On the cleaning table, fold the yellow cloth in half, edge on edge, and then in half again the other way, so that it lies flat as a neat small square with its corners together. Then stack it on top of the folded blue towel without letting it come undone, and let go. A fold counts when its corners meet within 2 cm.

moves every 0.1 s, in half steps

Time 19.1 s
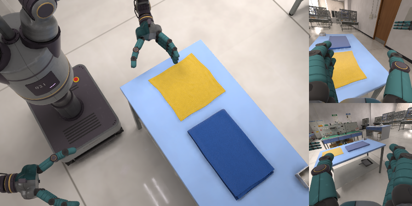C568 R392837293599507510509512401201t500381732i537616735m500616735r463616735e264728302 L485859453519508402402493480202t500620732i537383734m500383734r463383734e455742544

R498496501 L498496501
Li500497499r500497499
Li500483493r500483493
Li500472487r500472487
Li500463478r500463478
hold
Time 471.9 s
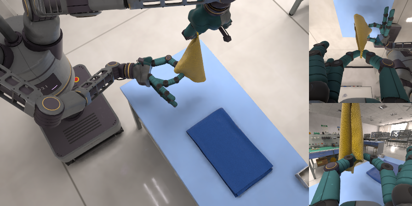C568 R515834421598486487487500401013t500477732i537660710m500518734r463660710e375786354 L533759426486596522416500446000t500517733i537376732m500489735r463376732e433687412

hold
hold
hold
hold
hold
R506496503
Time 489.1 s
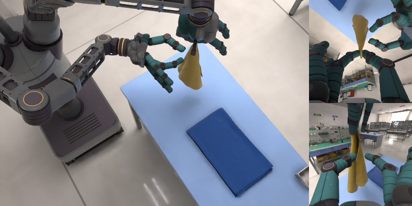C568 R514799424599503483483500401030t500469731i537664707m500528735r463664706e374758347 L532771426505597525402500521000t500517732i537376732m500489735r463376732e416673412

hold
hold
hold
hold
hold
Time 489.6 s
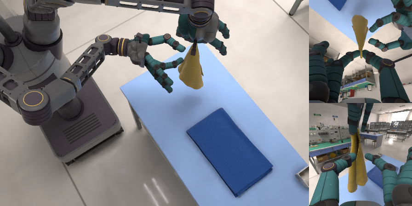C568 R513799424599503483483500401030t500469731i537664707m500528735r463664706e374758347 L532771426505597525402500521000t500517732i537376732m500489735r463376732e416673412

hold
hold
hold
hold
hold
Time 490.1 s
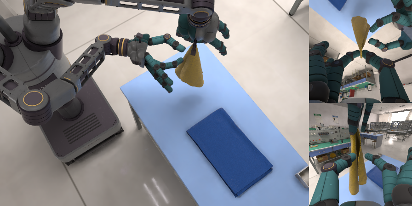C568 R513799424599503483483500401030t500469731i537664707m500528735r463664706e374758347 L532771426505597525402500521000t500517732i537376732m500489735r463376732e416673412

hold
hold
hold
hold
hold
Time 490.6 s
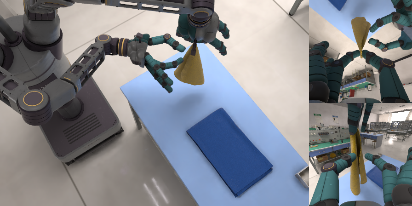C568 R513799424599503483483500401030t500469731i537664707m500528735r463664706e374758347 L532771426505597525402500521000t500517732i537376732m500489735r463376732e416673412

hold
hold
hold
hold
hold
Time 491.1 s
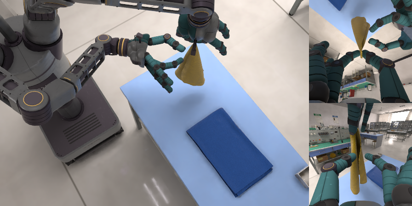C568 R513799424599503483483500401030t500469731i537664707m500528735r463664706e374758347 L532771426505597525402500521000t500517732i537376732m500489735r463376732e416673412

hold
hold
hold
hold
hold
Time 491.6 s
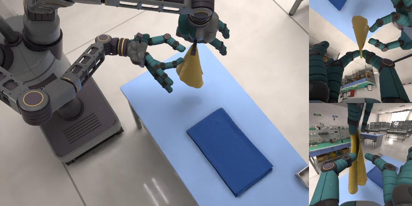C568 R514799424599503483483500401030t500469731i537664707m500528735r463664706e374758347 L532771426505597525402500521000t500517732i537376732m500489735r463376732e416673412

hold
hold
hold
R506496499
R515496498
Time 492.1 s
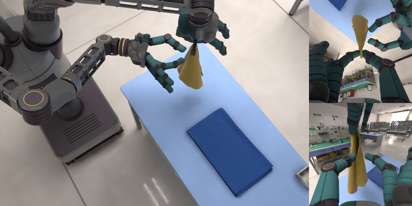C568 R515799424599503483483500401030t500469731i537664706m500528735r463664706e374758348 L532771426505597525402500521000t500517732i537376732m500489735r463376732e416673412

R520496498
R519496496
R519494496
R518494499
R518494499
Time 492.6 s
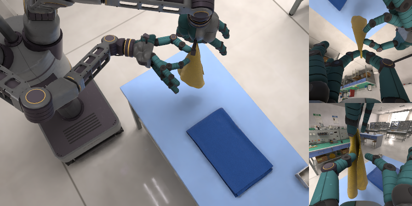C568 R521799423599503483483500401030t500469731i537664706m500528735r463664706e376758350 L532771426505597525402500521000t500517732i537376732m500489735r463376732e416673412

R518496499
R519496496
R519496496
R518494495
R515494498
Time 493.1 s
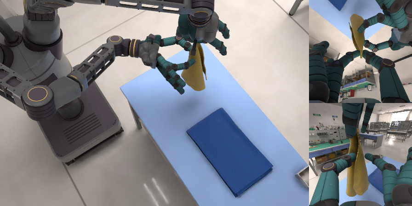C568 R527799422599503483483500401030t500469731i537664706m500528735r463664706e377758352 L532771426505597525402500521000t500517732i537376732m500489735r463376732e416673412

R508494498
hold
hold
Rt500502501m500497500
R497496502t500504501m500495500
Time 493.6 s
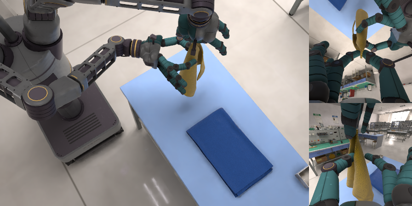C568 R528799422599503483483500401029t500470732i537664706m500527735r463664706e378758352 L532771426505597525402500521000t500517732i537376732m500489735r463376732e416673412

Rm500495500
Rt500506500m500495500
Rt500506500m500495500
Rt500506498i500497502m500492497r500497503
Rt500510496i500490508m500485494r500490508
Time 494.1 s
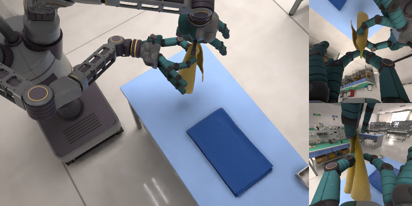C568 R528799422599503483483500401011t500478731i537662708m500517733r463663708e378758352 L532771426505597525402500521000t500517732i537376732m500489735r463376732e416673412

Rt500512495i500490508m500482493r500490508
Rt500509497i500490508m500488496r500490508
Rt500506498i500490507m500493498r500490507
Rt500504499i500489507m500496499r500490507
Rt500503500i500489507m500498500r500489507
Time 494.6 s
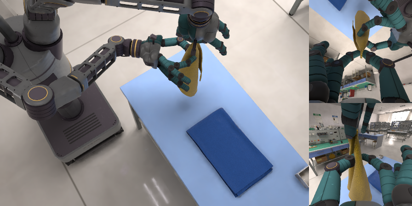C568 R528799422599503483483500401002t500481730i537645720m500512731r463646720e378758352 L532771426505597525402500521000t500517732i537376732m500489735r463376732e416673412

Rt500501500i500489507m500500501r500489507
Ri500491505m500501501r500489506
Ri500495503m500501501r500495503
Rt500500501i500503498m500502501r500503498
Ri500510495r500510494
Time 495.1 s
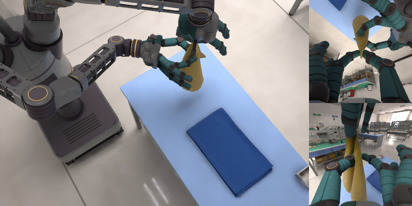C568 R528799422599503483483500401004t500481731i537637726m500513733r463637726e378758352 L532771426505597525402500521000t500517732i537376732m500489735r463376732e416673412

Ri500512493r500512492
Ri500511493r500512493
Ri500508494r500509494
Ri500507495m500501501r500507495
Ri500506496r500505496
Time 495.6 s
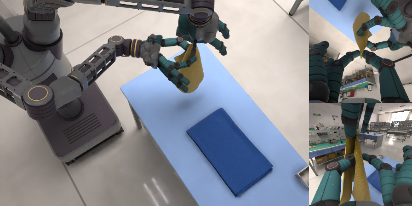C568 R528799422599503483483500401005t500481732i537653715m500515734r463654715e378758352 L532771426505597525402500521000t500517732i537376732m500489735r463376732e416673412

Ri500505496r500505496
R494496501i500504497
R486496503r500503498
R481496506i500502498r500502498
R480496505i500501499r500501499
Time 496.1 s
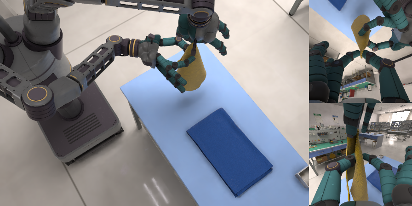C568 R526799423599503484484500401006t500481732i537658711m500516734r463659711e377758352 L532771426505597525402500521000t500517732i537376732m500489735r463376732e416673412

R481496504r500501499
R481496506
R482496505i500501499
hold
hold
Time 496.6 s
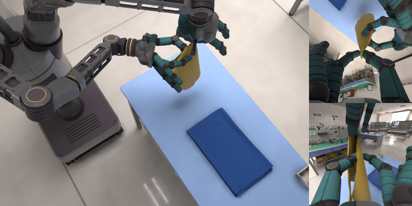C568 R523799424599503483483500401006t500481732i537660710m500516734r463660710e377758351 L532771426505597525402500521000t500517732i537376732m500489735r463376732e416673412

R497496502
hold
hold
hold
hold
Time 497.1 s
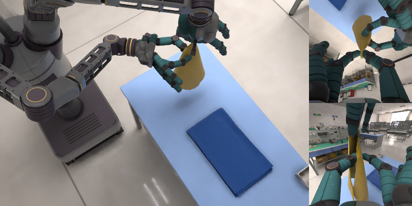C568 R523799424599503483483500401006t500481732i537660710m500516734r463660710e377758351 L532771426505597525402500521000t500517732i537376732m500489735r463376732e416673412

hold
hold
hold
hold
hold
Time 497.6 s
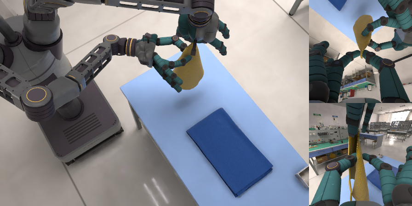C568 R523799424599503483483500401006t500481732i537660710m500516734r463660710e377758351 L532771426505597525402500521000t500517732i537376732m500489735r463376732e416673412

R492498502i500501500r500501499
R488500502t500497500i500502498m500503500r500502498
R485502502t500495500i500503498m500505500r500504497e498514497
R485502502i500502498m500505500
R485502502i500506494r500502498
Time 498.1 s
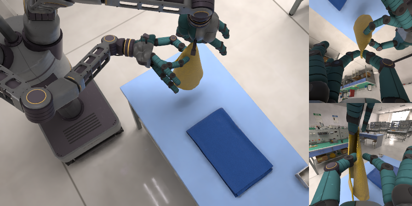C568 R520800424599503483483500401015t500477732i537661710m500520734r463664707e376759350 L532771426505597525402500521000t500517732i537376732m500489735r463376732e416673412

R486500503i500505496m500502500
Ri500504496
Ri500503497
hold
hold
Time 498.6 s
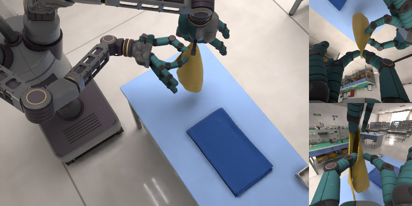C568 R519801424599503483483500401016t500476732i537664706m500521734r463664707e376760350 L532771426505597525402500521000t500517732i537376732m500489735r463376732e416673412

hold
hold
hold
hold
hold
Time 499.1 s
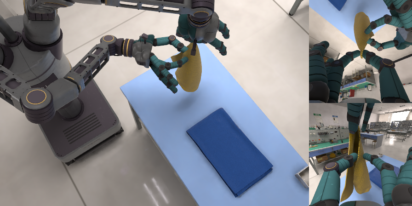C568 R519801424599503483483500401016t500476732i537664706m500521734r463664707e376760350 L532771426505597525402500521000t500517732i537376732m500489735r463376732e416673412

hold
hold
R500496500
R504496500
R506496499
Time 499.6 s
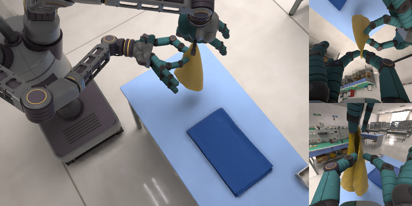C568 R520801424599503483483500401016t500476732i537664706m500521734r463664707e376760350 L532771426505597525402500521000t500517732i537376732m500489735r463376732e416673412

R504496500
hold
hold
Rt500502500m500498500
R497496499t500505500m500495500
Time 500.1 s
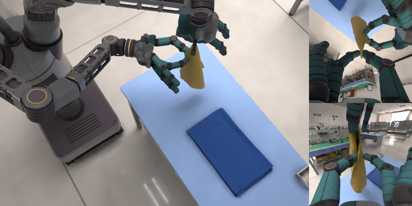C568 R521801424599503483483500401015t500477732i537664706m500521734r463664707e376760350 L532771426505597525402500521000t500517732i537376732m500489735r463376732e416673412

hold
Rt500505500m500495500
Rt500505500m500495500
Rt500505500m500495500
Rt500505500m500495500
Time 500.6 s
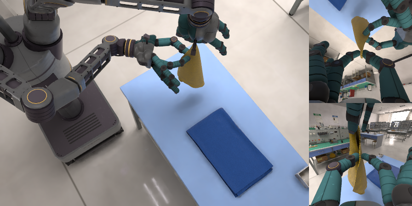C568 R521801424599503483483500401002t500484732i537664706m500514735r463664707e376760350 L532771426505597525402500521000t500517732i537376732m500489735r463376732e416673412

Rt500505500m500494500
Rt500506499m500493499
Rt500503499i500498502m500496498r500499501
Rt500504499i500496503m500495498r500497503
Ri500496504r500496504
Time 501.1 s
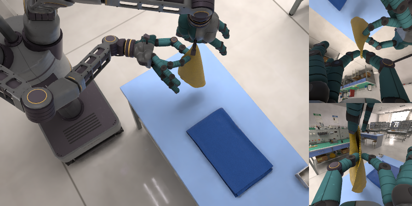C568 R521801424599503483483500401001t500484733i537661709m500514736r463662708e376760350 L532771426505597525402500521000t500517732i537376732m500489735r463376732e416673412

Ri500497503m500494498r500496503
Ri500497502r500497502
Rt500504498i500499500r500498501
Ri500501499
Ri500501500
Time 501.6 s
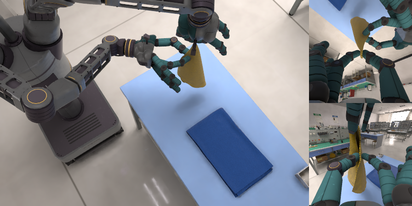C568 R521801424599503483483500401001t500485733i537660710m500515736r463658711e376760350 L532771426505597525402500521000t500517732i537376732m500489735r463376732e416673412

Ri500499501
hold
hold
hold
hold
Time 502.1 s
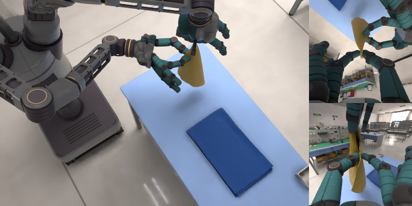C568 R521801424599503483483500401001t500485733i537658711m500515736r463658711e376760350 L532771426505597525402500521000t500517732i537376732m500489735r463376732e416673412

hold
hold
R497502502
R497508502
R497510502
